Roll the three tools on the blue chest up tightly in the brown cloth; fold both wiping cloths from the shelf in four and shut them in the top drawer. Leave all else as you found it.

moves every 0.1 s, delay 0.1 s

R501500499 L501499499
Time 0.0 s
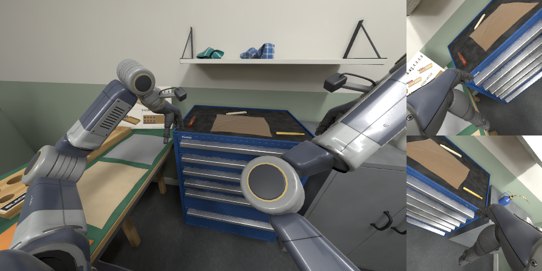C529 R593553334500600500531500595096t515488623i521606624m504606625r487607622l472604602e533551292 L474562364500600500469500405096t515512623i521394624m504394625r487393622l472396602e410560314 E518529

R501499498 L501498499
R501496498e501497500 L501496498e501497500
R500492498e500493500 L500492498e500493500
R500489499e500490501 L500489498e500490501
R501487499e500487501 L501486498e501487501
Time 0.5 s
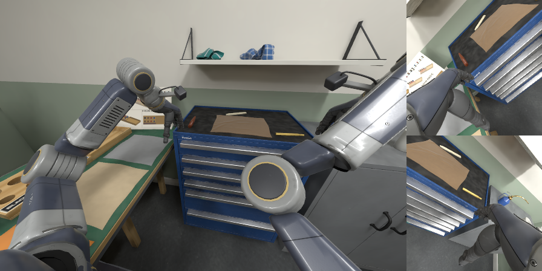C529 R592553334500600500531500595096t515488623i521606624m504606625r487607622l472604602e533552292 L473562364500600500469500405096t515512623i521394624m504394625r487393622l472396602e410560314 E518529

R501484498e501484500 L501484499e501484501
R501481498e501482500 L501480499e501481501
R501477499e501479500 L500476499e501478501
R501475499e502477500 L500474498e502477501
R500475498e502478500 L501475498e502478501
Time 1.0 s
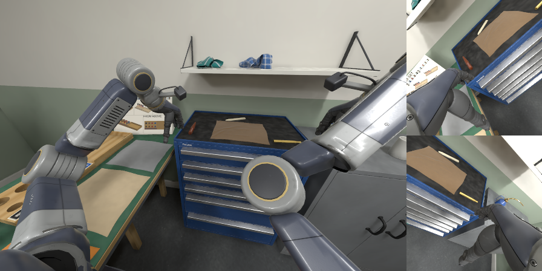C529 R593552334500600500531500595096t515488623i521606624m504606625r487607622l472604602e533551292 L473561364500600500469500405096t515512623i521394624m504394625r487393622l472396602e410559314 E518529

R500478498e501480500 L501479499e501480501
R501480499e501480500 L501479499e501480501
R501482499e501482501 L501481498e501481501
R501479498e501481501 L501479498e501480501
R501478498e501479500 L501478499e501479501
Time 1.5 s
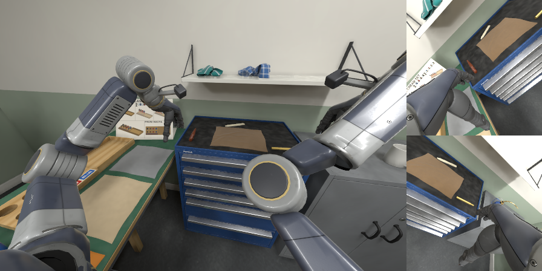C529 R593552334500600500531500595096t515488623i521606624m504606625r487607622l472604602e533550292 L474561364500600500469500405096t515512623i521394624m504394625r487393622l472396602e410559314 E518529

R501480498e500480500 L501479499e501481500
R500482499e500482500 L501481498e500482500
R500482499e501483501 L500482498e500482500
R501480498e501481501 L500480498e501481501
R501478498e501479500 L501477499e501479501
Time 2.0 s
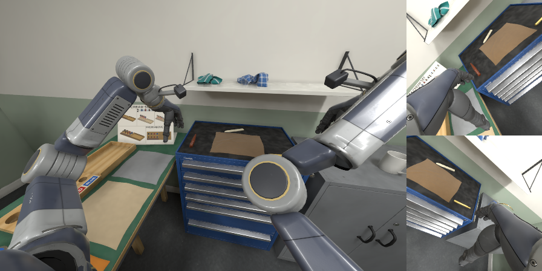C529 R592552334500600500531500595096t515488623i521606624m504606625r487607622l472604602e533550292 L473561364500600500469500405096t515512623i521394624m504394625r487393622l472396602e410559314 E518529

R501479498e501480500 L501478498e501480501
R501480498e501481500 L501480498e501481501
R501482498e500482501 L501482499e501483501
R501481499e500481501 L501480499e501481501
R500478499e501479500 L501478498e501478500
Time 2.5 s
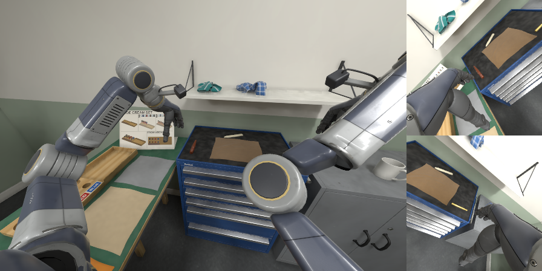C529 R593552334500600500531500595096t515488623i521606624m504606625r487607622l472604602e533550292 L474561364500600500469500405096t515512623i521394624m504394625r487393622l472396602e410559314 E518529

R501480498e501482500 L501480498e501481500
R501484498e501484501 L500483498e501484501
R501481498e500482501 L501480498e501482501
R501478498e501479500 L501478499e501479501
R501479498e501480500 L501479498e501480501
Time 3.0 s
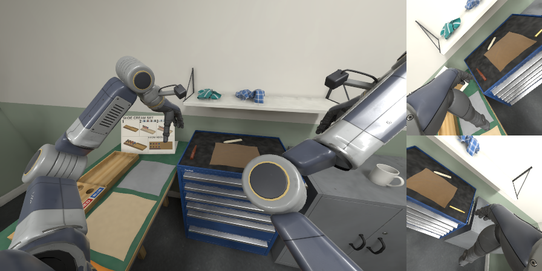C529 R593551334500600500531500595096t515488623i521606624m504606625r487607622l472604602e533550292 L474561364500600500469500405096t515512623i521394624m504394625r487393622l472396602e410559314 E518529

R501480498e501481500 L501479498e501480501
R501481498e501482500 L501480498e501481501
R500482499e501483500 L500481498e501482501
R500482499e501483501 L500482498e501483501
R501481498e500481501 L501481499e501481501
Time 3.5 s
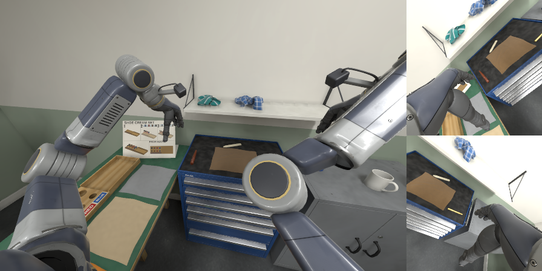C529 R592551334500600500531500595096t515488623i521606624m504606625r487607622l472604602e533550292 L473560364500600500469500405096t515512623i521394624m504394625r487393622l472396602e410559314 E518529

R501479498e501479500 L501479499e501479501
R501480498e501481500 L501479498e501480501
R501481498e501482501 L501481498e501482501
R501480498e501481501 L501480498e501480501
R501478498e501479500 L501478498e501478501
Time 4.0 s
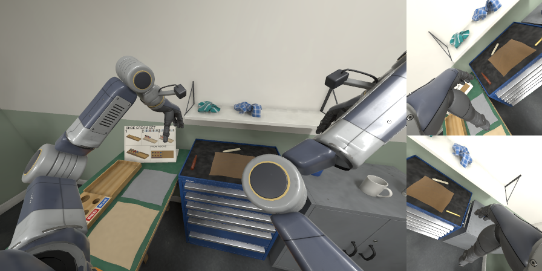C529 R592552334500600500531500595096t515488623i521606624m504606625r487607622l472604602e533551292 L474561364500600500469500405096t515512623i521394624m504394625r487393622l472396602e410559314 E518529

R501479498e501480500 L501478498e501479501
R501480498e501480500 L501479498e501480501
R501481498e501481500 L501480498e501481501
R501483498e500483501 L501483498e501483501
R500486498e499485501 L500486498e499485500
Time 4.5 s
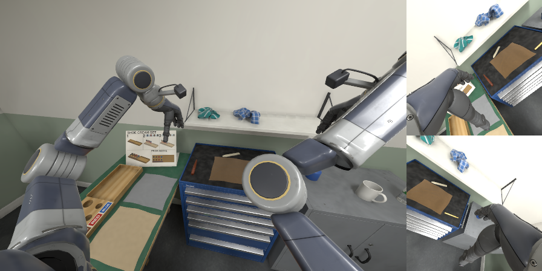C529 R593552334500600500531500595096t515488623i521606624m504606625r487607622l472604602e533550292 L474561364500600500469500405096t515512623i521394624m504394625r487393622l472396602e410559314 E518529

R500490498e499489501 L500489498e499489500
R501493498e501493500 L501493498e501493502
L501496499
hold
hold
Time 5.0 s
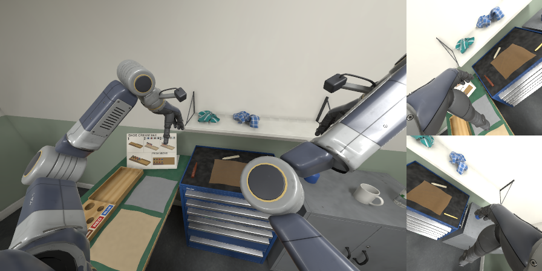C529 R593553334500600500531500595096t515488623i521606624m504606625r487607622l472604602e533551292 L474563364500600500469500405096t515512623i521394624m504394625r487393622l472396602e410560314 E518529

hold
hold
Le506505505
Le509512508
Le511514509
L501499498
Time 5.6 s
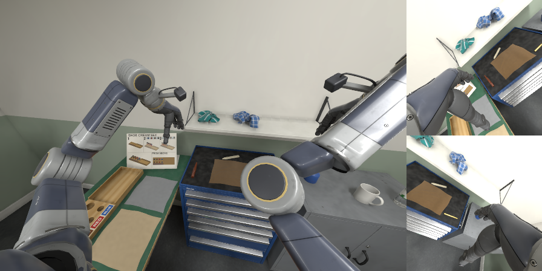C529 R593553334500600500531500595096t515488623i521606624m504606625r487607622l472604602e533551292 L474562364500600500469500405096t515512623i521394624m504394625r487393622l472396602e413564317 E518529

hold
hold
hold
R500499498
Re506508504
